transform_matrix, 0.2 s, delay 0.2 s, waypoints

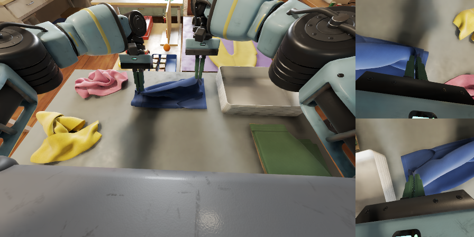R 594 -65 108, -39 0 -92, 0 100 0, 4. L 554 171 69, -57 -1 -82, -1 100 -1, 5. Base. Camera 203 3 426, 51 2 -86, 4 -100 0
right matrix: -0.921 -0.004 -0.389 0.594 -0.003 1.000 -0.004 -0.065 0.389 -0.002 -0.921 0.108; gripper: 0.004
left matrix: -0.822 -0.005 -0.570 0.554 -0.001 1.000 -0.008 0.171 0.570 -0.006 -0.822 0.069; gripper: 0.005
base: 0.000 0.000 0.000

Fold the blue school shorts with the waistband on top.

right matrix: -0.927 -0.005 -0.376 0.588 -0.004 1.000 -0.004 -0.065 0.376 -0.002 -0.927 0.119; gripper: 0.000
left matrix: -0.833 -0.006 -0.554 0.552 -0.003 1.000 -0.006 0.170 0.554 -0.003 -0.833 0.075; gripper: 0.000
